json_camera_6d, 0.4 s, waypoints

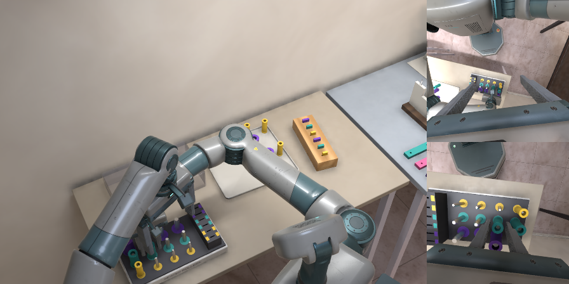R -198 334 1692, 4 67 74, -90 34 -26, 43. L -102 204 1261, 4 67 74, -65 58 -49, 128. Base. Camera 1550, -4 -68 -74
{"right": {"position": [-0.198, 0.334, 1.692], "rotation": [0.426, 0.655, -0.624, -0.904, 0.340, -0.260], "gripper": 0.043}, "left": {"position": [-0.102, 0.204, 1.261], "rotation": [0.759, 0.459, -0.461, -0.650, 0.579, -0.493], "gripper": 0.128}, "base": [0.000, 0.000, 0.000]}

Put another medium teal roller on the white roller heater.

{"right": {"position": [-0.196, 0.305, 1.664], "rotation": [0.426, 0.655, -0.624, -0.904, 0.340, -0.260], "gripper": 0.043}, "left": {"position": [-0.102, 0.204, 1.261], "rotation": [0.759, 0.459, -0.461, -0.650, 0.578, -0.494], "gripper": 0.128}, "base": [0.000, 0.000, 0.000]}
